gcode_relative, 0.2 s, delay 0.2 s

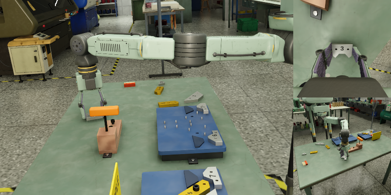R 892 3 24, 0 1 -100, 95 31 0, 58. Base. Camera 632 1030 446, 6 -94 -34, -100 -4 -7

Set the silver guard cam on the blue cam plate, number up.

G91 G1 X-21.9 Y14.2 Z18.2 A2.2 B-7.1 C-9.1 S45.9
